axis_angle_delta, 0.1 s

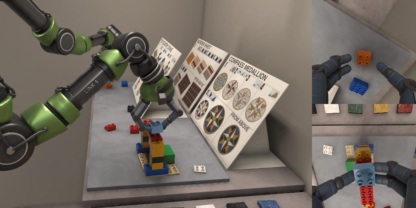R 504 -129 140, 0 -2 -100, -100 9 0, 25, tips 0 -20 127, 12 22 130, -12 22 130. L 530 693 69, 0 0 -100, -24 97 0, 47, tips 0 32 145, 12 -32 146, -12 -32 146. Base. Camera 240 -845 495, 32 88 -34, 94 -33 3

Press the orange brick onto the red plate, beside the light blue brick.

right position: 0.0 0.0 0.0; rotation: -0.20 -0.94 -0.27 0.1; gripper: 1.0; thumb: 0.0 1.7 -0.9; index: 0.0 -1.7 -0.8; middle: 0.0 -1.7 -0.8
left position: 0.0 0.2 -0.5; rotation: 0.42 -0.04 0.91 1.0; gripper: 4.7; thumb: 0.0 0.0 0.0; index: 0.0 0.0 0.0; middle: 0.0 0.0 0.0
base: 0.0 0.0 0.0
